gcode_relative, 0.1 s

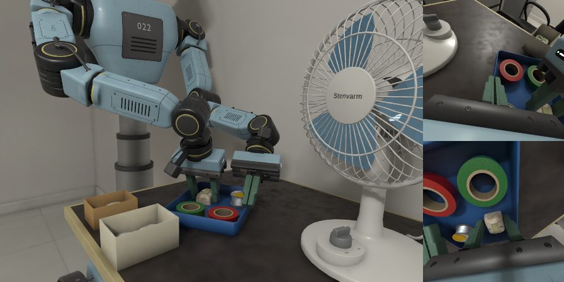R 467 -25 25, -19 33 -93, -86 -50 0, 44. L 577 8 34, 39 -66 -64, -86 -51 0, 2. Camera 956 -412 266, -76 63 -17, 63 77 2

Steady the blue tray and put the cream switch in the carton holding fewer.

T1 G91 G1 X-0.4 Y-0.6 Z0.1 A-0.1 B0.0 C0.2 S33.0
T2 G91 G1 X0.0 Y0.0 Z0.0 A0.0 B0.0 C0.0 S0.0
